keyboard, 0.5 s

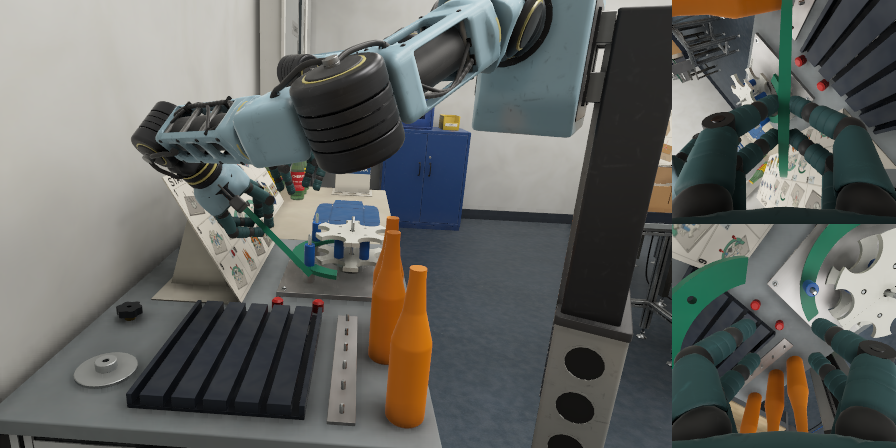R -69 200 945, 1 100 0, 74 -1 67, 48, tips 19 -32 131, 19 32 131, -19 32 131, -19 -32 131. L -124 226 757, 47 69 55, -67 68 -30, 3, tips 18 10 130, 19 -9 131, -19 -10 130, -19 10 130. Base. Camera 426, 1 29 96, 100 -4 0

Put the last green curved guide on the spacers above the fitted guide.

R> a3 r2 s2 e1 z2 L> d44 f5 w45 i9 q11 l15 x3
